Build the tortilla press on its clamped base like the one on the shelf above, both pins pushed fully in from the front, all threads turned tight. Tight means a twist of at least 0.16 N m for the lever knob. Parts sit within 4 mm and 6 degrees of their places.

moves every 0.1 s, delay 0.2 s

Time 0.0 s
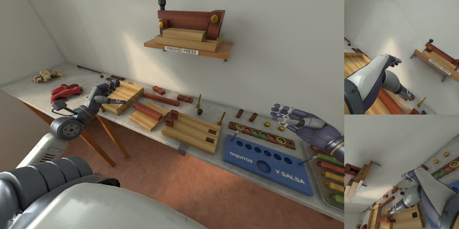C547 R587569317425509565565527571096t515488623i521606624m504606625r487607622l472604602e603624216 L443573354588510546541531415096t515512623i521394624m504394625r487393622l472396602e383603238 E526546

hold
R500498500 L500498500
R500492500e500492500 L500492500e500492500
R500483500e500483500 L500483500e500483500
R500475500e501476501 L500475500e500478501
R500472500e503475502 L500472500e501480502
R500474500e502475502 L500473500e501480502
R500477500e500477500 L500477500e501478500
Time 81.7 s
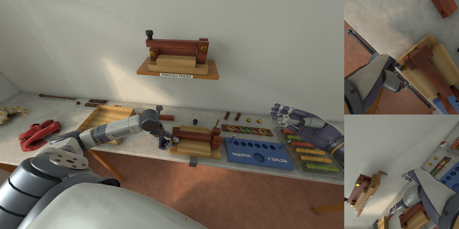C547 R587569317425509565565527571096t515488623i521606624m504606625r487607622l472604602e603624216 L504638328583555488553416485021t515478625i516428626m507457574r490460566l479460559e400604307 E526546

hold
hold
hold
L499498494
L498496487
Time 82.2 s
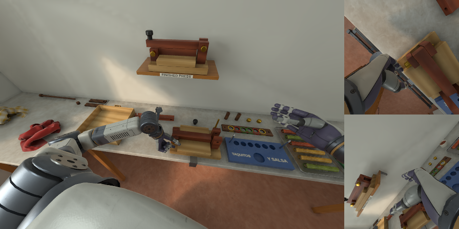C547 R587569317425509565565527571096t515488623i521606624m504606625r487607622l472604602e603624216 L504638326583555488553416485020t515478625i515429626m507457574r490460566l479460559e400604306 E526546

L497495484
L497495485
L498496491
hold
hold
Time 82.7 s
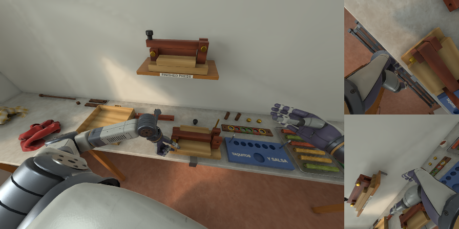C547 R587569317425509565565527571096t515488623i521606624m504606625r487607622l472604602e603624216 L503636320583555488553416485020t515478625i515429626m507457574r490460566l479460559e398603305 E526546

hold
Lt500501500i500498500
Lt500508501i501489501m499499510
Lt500520501i504478501m498486534
Lt500528499i504475500m497457547
Lt500525497i506480498m500443536
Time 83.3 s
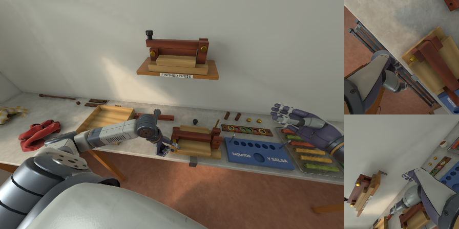C547 R587569317425509565565527571096t515488623i521606624m504606625r487607622l472604602e603624216 L503636320583555488553416485029t515483625i516421627m506457582r490460566l479460559e398603305 E526546

Li505487497m502459514
Lm502477501
Lm501490500
Lm500494500
hold
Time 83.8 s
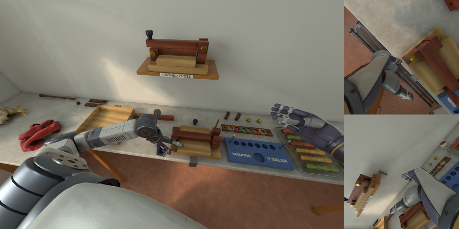C547 R587569317425509565565527571096t515488623i521606624m504606625r487607622l472604602e603624216 L503636320583555488553416485096t515512623i523396625m506395626r490460566l479460559e398603305 E526546

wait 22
L498501504502501500500t500483502i500512501m500512500
L496501509504503501500
L492502517508506502500t500486501i500511500m500511500
L489503524511509503500t500491499i500509499m500511499
L485503530514511504500t500491500i500510500m500512500
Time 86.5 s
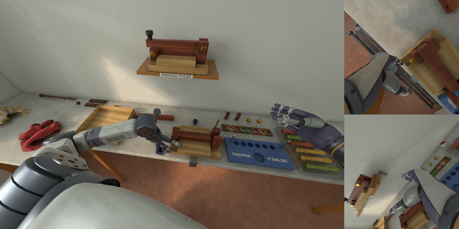C547 R587569317425509565565527571096t515488623i521606624m504606625r487607622l472604602e603624216 L502636322582556487553417480076t515497625i523407626m506404626r490460566l479460559e397602305 E526546

L484503533515512504500t500495500i500504500m500511500
L483504533515512504500t500496500i500504500m500505500
L484504533515511504500i500501500m500501500
L484503532515511504500t501487498i500507499m500505499r500500498l500500499
L484503533516512504500t500497500i500502500m500503500r500501500l500501500
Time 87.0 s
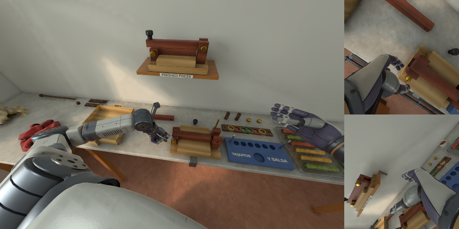C547 R587569317425509565565527571096t515488623i521606624m504606625r487607622l472604602e603624216 L494638337576564486551429452054t515487625i523417626m506419625r490460566l479460559e393595306 E526546

L484504533516512504500t500503500m501500500r500500501
L484504533515512504500r500500501
L483504533515511504500
L484503533516511504500
L484504533516512504500e494488500
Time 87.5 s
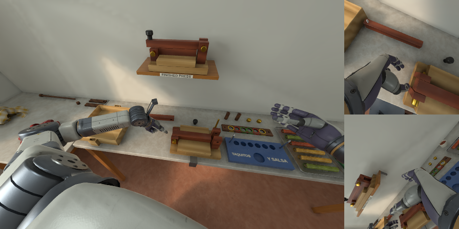C547 R587569317425509565565527571096t515488623i521606624m504606625r487607622l472604602e603624216 L485640355568573490541451423051t515486624i523420626m507420625r490460566l478461559e388588305 E526546

L484504533516512505500
L483504533515512505500
L484503533515511504500
L484503533515511504500
L484504532515512504500
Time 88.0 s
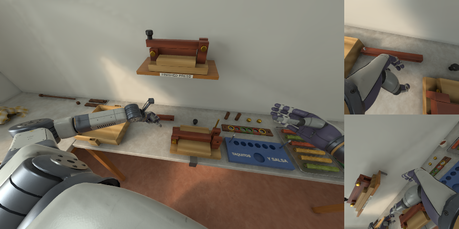C547 R587569317425509565565527571096t515488623i521606624m504606625r487607622l472604602e603624216 L477642370561579496528473408052t515487624i523420626m507420625r490460566l478461559e386584305 E526546

L483504533516512504500
L483504532516512504500
L484504530515511504500
L486504527513509503500
L490502521510507502500
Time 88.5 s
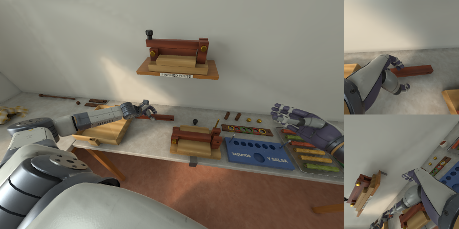C547 R587569317425509565565527571096t515488623i521606624m504606625r487607622l472604602e603623216 L469644387556583505508500400052t515487624i523420626m507420625r490460566l478461559e385583305 E526546

L494501513506505502500
L497500506503502501500
hold
L500501500
hold
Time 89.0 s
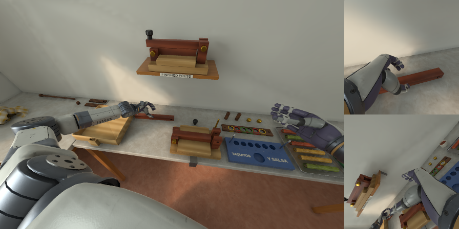C547 R587569317425509565565527571096t515488623i521606624m504606625r487607622l472604602e603623216 L465645395554584510499513401052t515487624i523420626m507420625r490460566l478461559e387583307 E526546

hold
L501504500
L502509500
L504515500
L504517501
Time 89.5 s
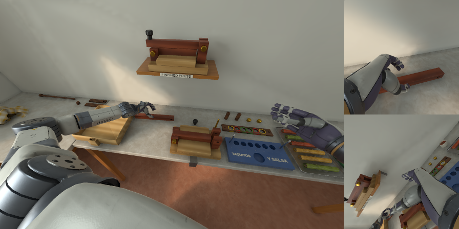C547 R587569317425509565565527571096t515488623i521606624m504606625r487607622l472604602e603624216 L466646395554584510499513401052t515487624i523420626m507420625r490460566l478461559e387584307 E526546

L503517500
L502514500
L501511500
L500509500
L499506500
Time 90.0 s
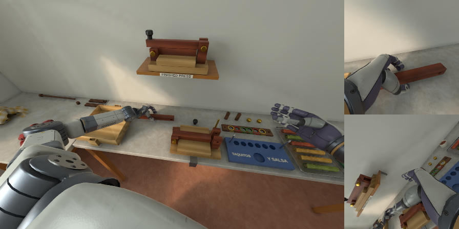C547 R587569317425509565565527571096t515488623i521606624m504606625r487607622l472604602e603624216 L467654395554584510499513401052t515487624i523420626m507420625r490460566l478461559e390590307 E526546

hold
hold
Lt500494500i500505500m500505500
hold
Lt500495500i500505500m500505500
Lt500496500i500506500m500505500
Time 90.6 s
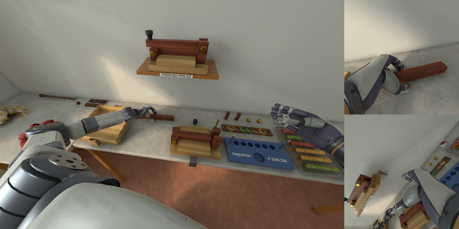C547 R587569317425509565565527571096t515488623i521606624m504606625r487607622l472604602e603624216 L467655395553584511499513401046t515484624i523423626m507422625r490460566l479461559e390590307 E526546

L500502500t500496500i500506500m500505500
Li500506500m500505500
Lt500496500i500506500m500505500
Lt500496500i500506500m500505500
Lt500496500i500501500m500505500
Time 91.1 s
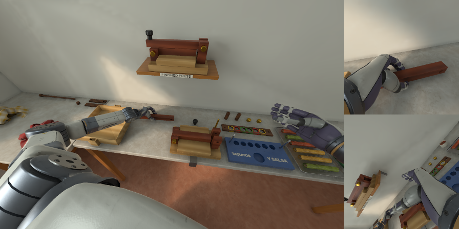C547 R587569317425509565565527571096t515488623i521606624m504606625r487607622l472604602e603624216 L467655395553584511499513401033t515478624i523431626m507430625r490460566l479461559e390590307 E526546

L500502499499500499500t499500500i500503499m499500500
Lt501487497i499509498m499506498r500500499l500499499
Lt502473491i498516495m499512494r500500497l501499498
Lt504464485i498520493m499517492l501499497
Lt504465486r500500497
L500502500t504465485i497520493m500516493r500500497l500500498
